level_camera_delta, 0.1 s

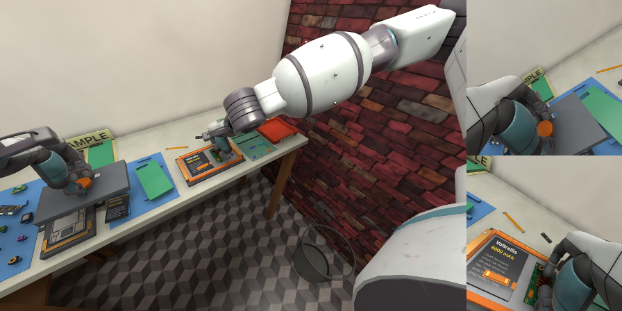R -48 411 432, -1 100 1, -46 -1 89, 7, tips 25 38 131, 28 75 134, 9 56 79. L -360 309 225, 1 100 3, 53 2 -85, 28, tips 21 -35 153, 34 -83 155, 9 -83 155. Base. Camera 429, 0 70 71, 100 0 0

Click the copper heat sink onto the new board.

R500517500499500498493t501516495i502484493m500500500 L499501503500500500484t500490497i499506499m500505499 B500500500
